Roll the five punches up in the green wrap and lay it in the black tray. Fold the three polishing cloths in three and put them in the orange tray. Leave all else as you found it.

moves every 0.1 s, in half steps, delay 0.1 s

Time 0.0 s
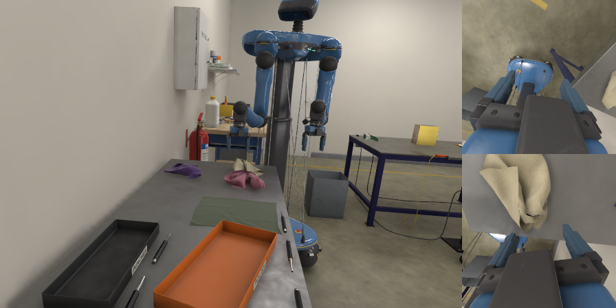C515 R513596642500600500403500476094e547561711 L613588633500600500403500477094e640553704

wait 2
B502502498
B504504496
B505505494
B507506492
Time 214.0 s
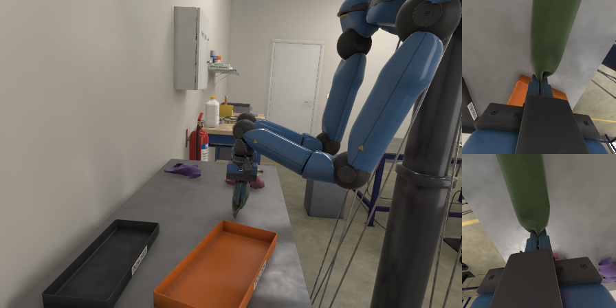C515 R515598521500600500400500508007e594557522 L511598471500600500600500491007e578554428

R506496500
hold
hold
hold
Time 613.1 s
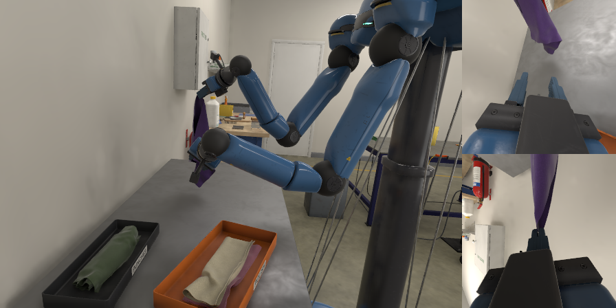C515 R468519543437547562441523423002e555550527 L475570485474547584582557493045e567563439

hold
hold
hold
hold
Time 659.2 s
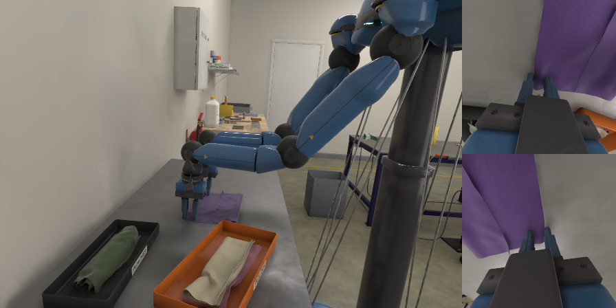C515 R477619536498600501401498513024e557554543 L469619480498600500599502487025e545551457

R506508500 L506508500
R506508500500500500496 L506508500500500500497
R506508500
R506508500499500499497 L504508499500500500496
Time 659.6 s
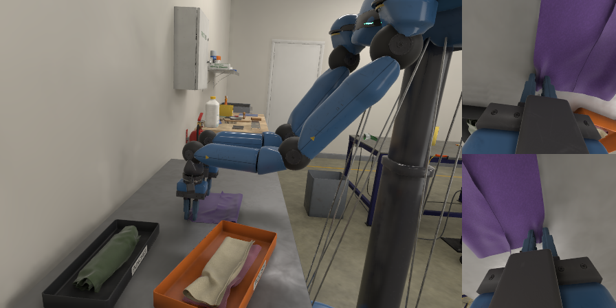C515 R477619536498600501401498513017e557554543 L470619480498600500599502487017e547552456

hold
R506508500500500500496 L504508499501500499497
L507510498
R506508500500500500495 L506508500500500500495
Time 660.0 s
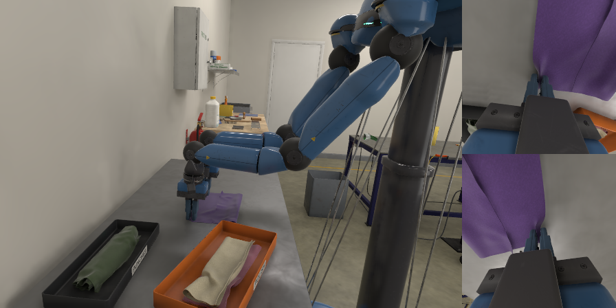C515 R478619536498600500401498513009e558555544 L470619480498600501599502487010e547552456

R506508500499500499495 L507508498499500499495
R506508500
hold
R503508500501500499500
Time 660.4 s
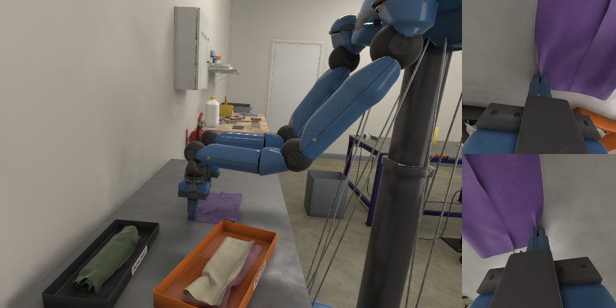C515 R478619536497600500401497513003e559555544 L471619480498600500599502487003e548553456

R503510500
hold
hold
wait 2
R506500500500500500500 L504500499501500504500
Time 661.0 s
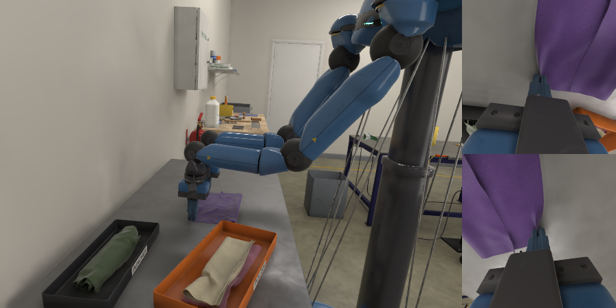C515 R478619536497600501401497513003e559555544 L471619480498600500599502487003e548553456

R508492500500500506500 L508488500502500507500
R508480500502500510500 L510476501502500510500
R511470500500500511500 L511468500502500513500
R513474498500498511500 L516470498502500513500
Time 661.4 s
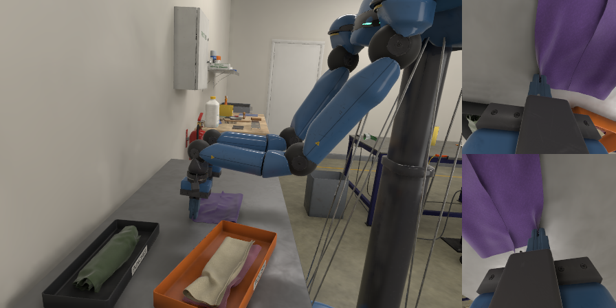C515 R480618536494600501401493513003e563558544 L472617480493600501599507487003e553556455

R514480500502498510500 L516476498502500510500
R513482498502500510500 L514482500502498510500
R513484498502500510500 L517484500502498510500
R516488501502500510500 L520484500502500510500
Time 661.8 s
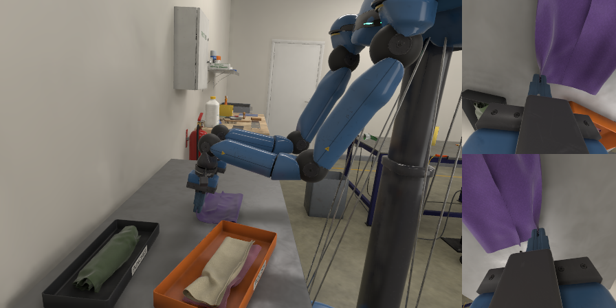C515 R483612536484599502402484512003e572562544 L476611480484599502598517488003e562561453

R518488501502500510500 L523486500502500510500
R520490500502498510500 L523490500500498511500
R520494500500498511500 L524492498500498511500
R520496500500500511500 L525496499502500510500
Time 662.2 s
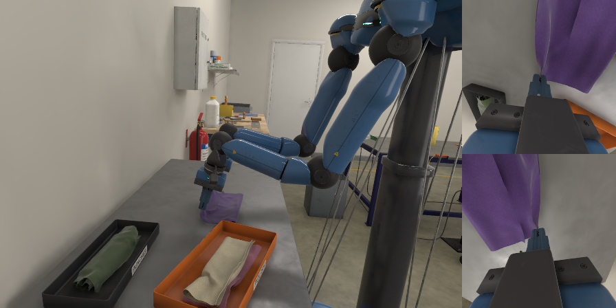C515 R486610536478597503403478512003e578564544 L480608480477597503597524489003e568563451

R523498500503500511500 L528500499502500510500
R525500499503498511500 L531500499500498511500
R528500499500498511500 L531500499500498511500
R528500499500498511500 L531500499502498510500
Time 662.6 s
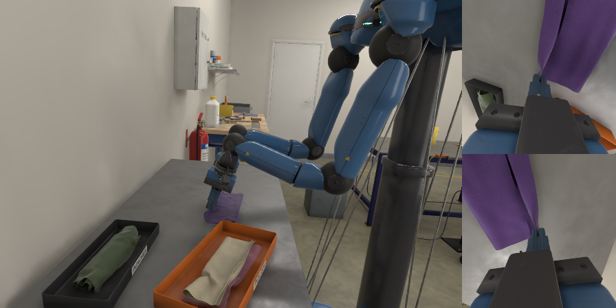C515 R491609536470595504405469510003e587566545 L486608479469595504594531489003e578566448

R525500499502498510500 L531500499502498510500
R523504500500498508500 L527504498500498508500
R520506500500498506500 L521508498502498507500
R517510500500498506500 L518512501501498504500
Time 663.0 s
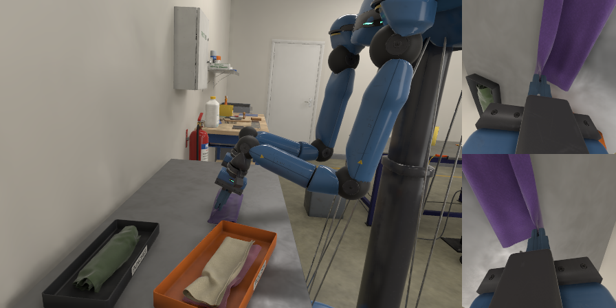C515 R497609536462593504408462509003e597568546 L493608479462592504592538491003e587568445

R517512500500498506500 L518516501500500506500
R516514501 L518516501
R514516500500500503500 L518518498500498503500
R516518498 L517520500
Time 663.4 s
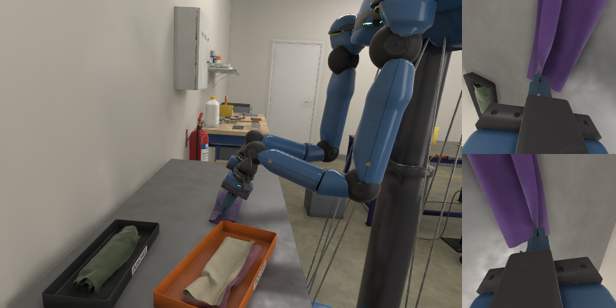C515 R501612536459591503409459508003e604568548 L497612479458591504590542492003e594568442

R517518500 L517524500
R513516501 L514520500
R510514501 L511514500
L506508500
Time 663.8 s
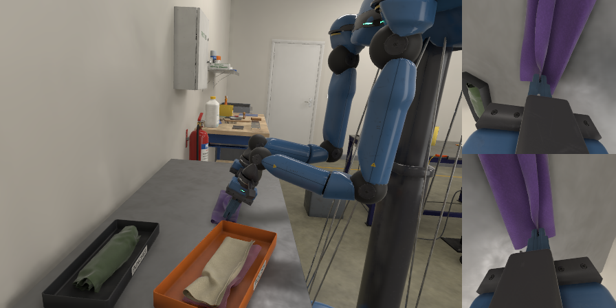C515 R504616536459591503409458508003e607569548 L501616479458591504590542493003e597569441

hold
hold
hold
R500500500500498497511 L500500500500500497511
R501500499500498494500 L501498499500500494500
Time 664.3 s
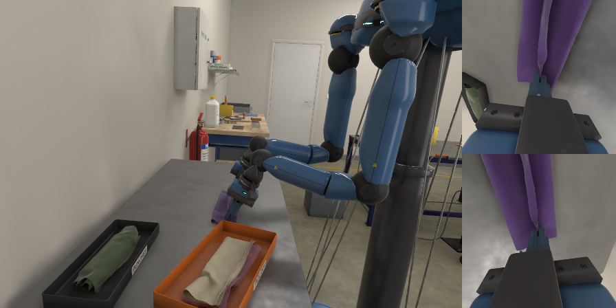C515 R504617536459591503409458508003e607569548 L501617479458591504590542493003e597569441

R501498499501500493500 L501498499500500492500
R501498499500500492500 L501498501498500490500
R500498500498500493500 L501498501500500492500
R500498500500500494500 L500498500498500493500
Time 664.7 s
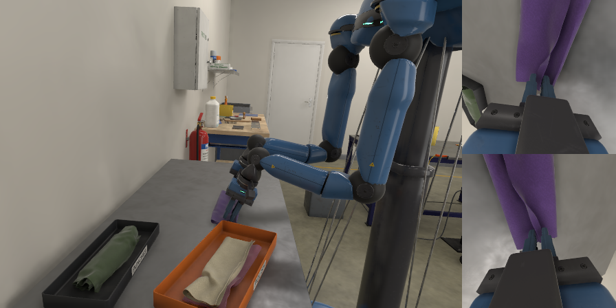C515 R505617535463593503407463507014e604569548 L501617479463593503593537492014e594568442

R503498500500500492500 L504498499500500492500
R507500498500500489500 L507498501500500489500
R511500500498500484500 L510498498498500484500
R513498498498500479500 L513498498497500480500
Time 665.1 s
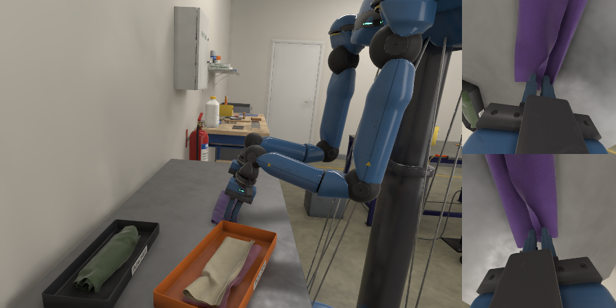C515 R506616535471596502405471508014e600568547 L503616479471596503595529492014e591568444

R513498498500500480500 L516500498498500479500
R514500500500500483500 L514500500500500483500
R517500500498500487500 L516500498500500489500
R518498498500500492500 L517498500500500492500
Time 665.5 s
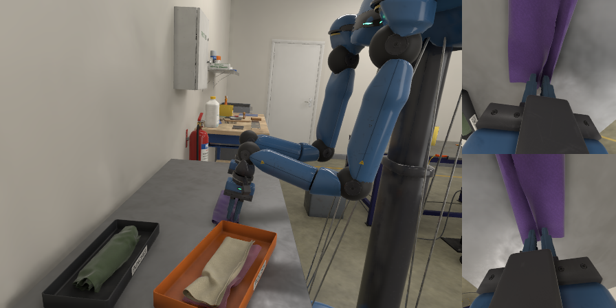C515 R508616535484599502402484508014e596568546 L506616479484599501598516492014e587568445

R521498498500500494500 L518498498498500493500
R521500498500500494500 L518498498500500494500
R518500498 L517500500
R513498498499500499500 L513498498500500497500
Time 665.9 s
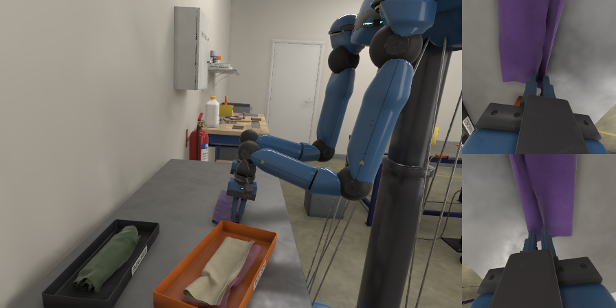C515 R513616535489599501401489508014e598568547 L509616478489599501599511492014e588568445

R510488498 L508488500500500500500
R506476500500500503500 L506476500500500503500
R504472499501500504500 L503472500499500504500
R501474499501500504500 L503474500499500504500
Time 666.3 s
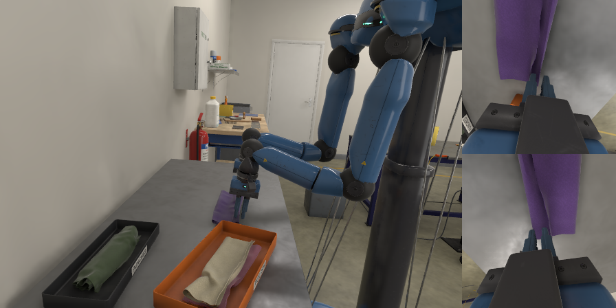C515 R514614535488599501401488508014e599568547 L511613478488599501599512492014e589568444

R501484499 L500484500500500503500
R500494500
L500500500
hold
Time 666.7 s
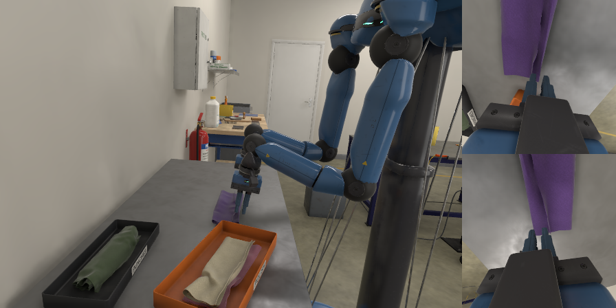C515 R515610534486599502401486508014e600568547 L511610478486599501599514492014e590568444

hold
hold
R494498500499500499512 L493498502500500497512
R484498499499500496500 L483498503500500494500
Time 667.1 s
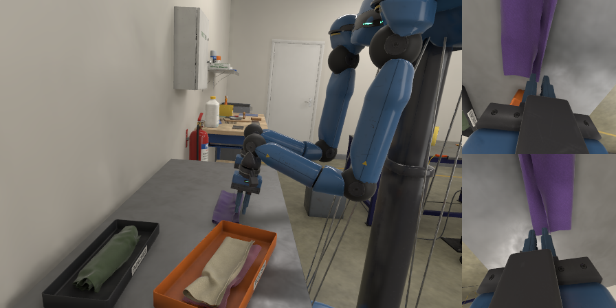C515 R515610534486599501401486508014e600568547 L511610478486599501599514492014e590568444

R473498499498500493500 L470498505500500492500
R465498499498500490500 L463498506500500492500
R460498501500500489500 L459496508498500490500
R460498501500500489500 L459498508500500489500
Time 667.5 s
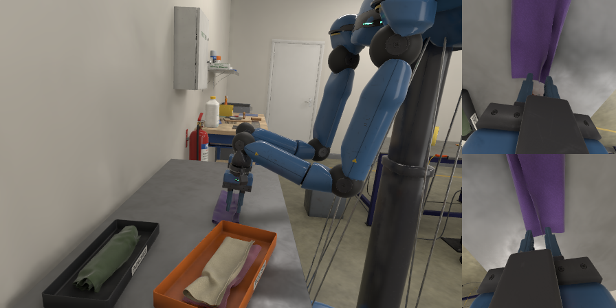C515 R508610534492600500401492508026e592567546 L505610479492600501599508492026e582567447

R463502501498500490500 L462502508500500489500
R465506499498500490500 L463506506498500490500
R465510499498500490500 L461510506500500492500
R465512499500500492500 L461512506500500492500
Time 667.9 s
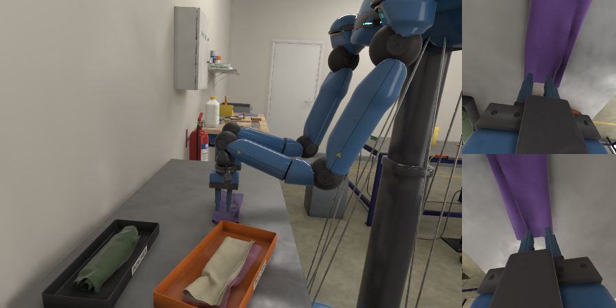C515 R500611534501600499400501508026e579564545 L496610481501600500600499492026e570564451

R470512499501500493500 L469512506500500492500
R480508500500500494500 L479508505
R492504500 L490504502
L499500499500500500500
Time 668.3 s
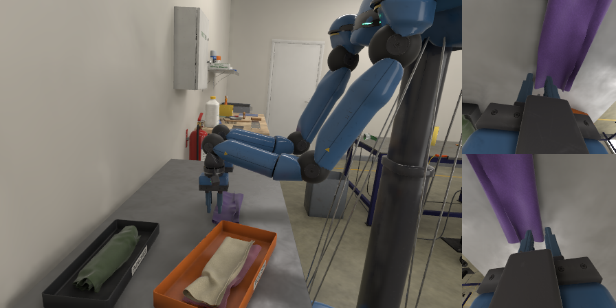C515 R494613534506600499401506508026e570561544 L490613482506600500599494492026e561560454

hold
hold
R499504501500500500504 L501504501500500500504
R496508501 L499508501
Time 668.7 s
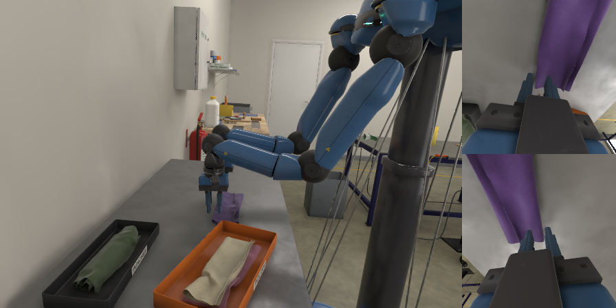C515 R494613534506600499400506508026e570561544 L490613482506600500599494492026e561560454

R496512501 L500512500
R497514500500502500500 L500514500499500501500
R500516500 L503516500
R500514500 L503514500
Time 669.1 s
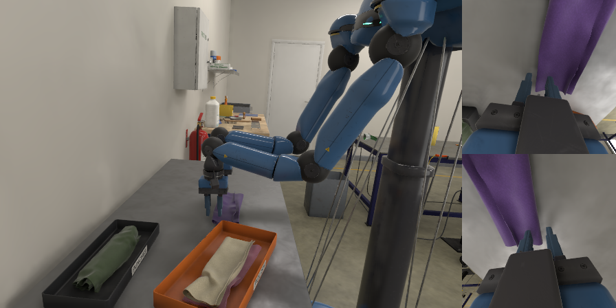C515 R494616535506600499401506509030e570561544 L490616482506600499599494492030e561560454

R503512500 L500512500
R500510500 L500508500
L500504500
hold
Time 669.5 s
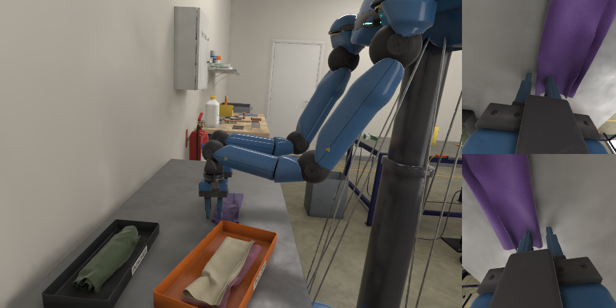C515 R494619535506600499401506509030e570561544 L490619482506600499599494492030e561560454

hold
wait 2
R501502499 L500502500
R501504499 L500506500
R501506501 L500508500
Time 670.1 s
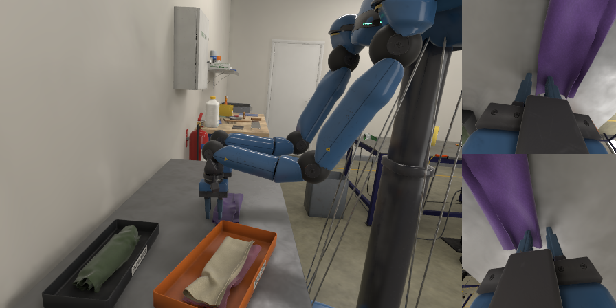C515 R494619534506600499401506509030e570561544 L490619482506600499599494492030e561560454

R501508501 L500510500
R501510501 L503512500
R500510500501500499497 L503512500500500500497
R503508500
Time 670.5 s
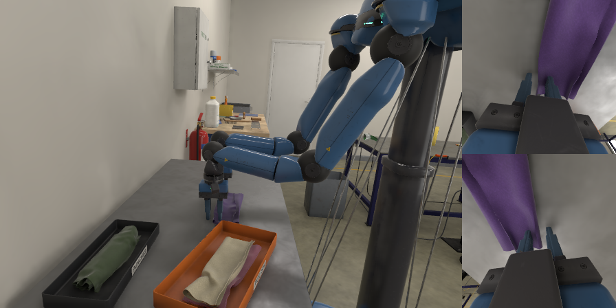C515 R494619535506600499401506509030e569560544 L490619482505600499600495492030e561560454

R503508500500500500494 L503510500500500497494
R504508501 L506510500
R504508501500500500496 L504510499500500500496
R506508500 L506510500
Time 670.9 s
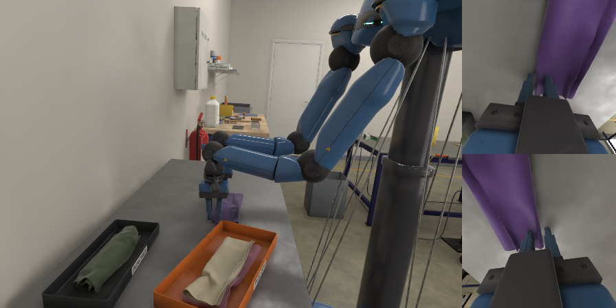C515 R494619534506600500401506509023e570561544 L490619482506600499599494492024e561560454

R504508499500500500497 L504510499500500500497
R506508500 L506510500
R503508500499500499496 L506510500500500500496
R506506500 L507508498
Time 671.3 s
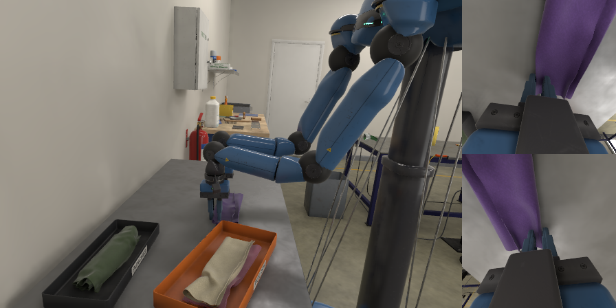C515 R495619534506600500401506509014e571561544 L491619482506600499599494492013e562560454

R504506501500500500496 L506508497500500500497
R503508500 L507510498
R506508500500500500495 L507510498500500500495
R506506500500500500495 L507510498501500499495
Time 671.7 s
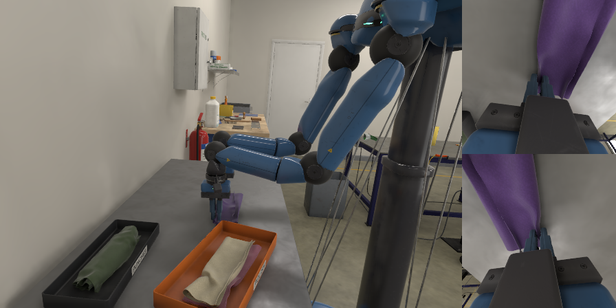C515 R496619534506600500401506509010e571562544 L492619482505600499600495492011e563561454

R506508500 L507510498
hold
L504508499499500499500
R503508500
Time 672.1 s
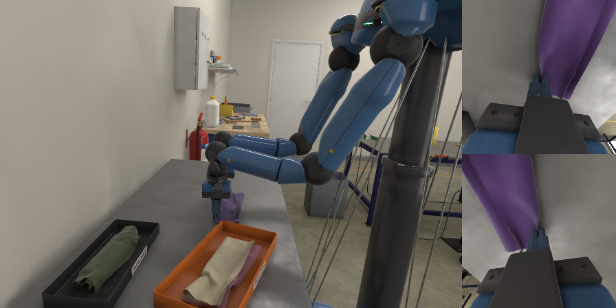C515 R496619534505600500401505509003e572562544 L492619482505600500600495492004e563561454

hold
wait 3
R506502500 L504504499
R507494498 L506496497500500500500
R507484498499500501500 L507484498501500501500
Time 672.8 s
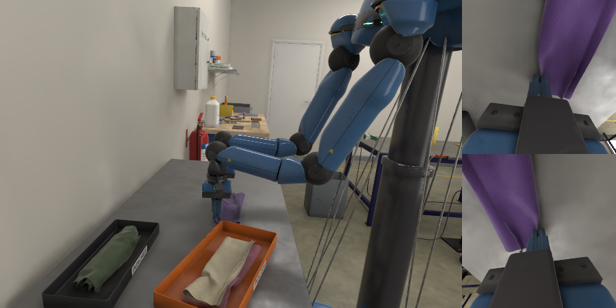C515 R497619534506600500401506509003e573562544 L493619482506600499599494492003e564562453

R507472498499498504500 L508474500501500504495
R510466498 L508468500
R513466498500500506500 L510466498500500503500
R514464500500500508500 L511462500502500507500
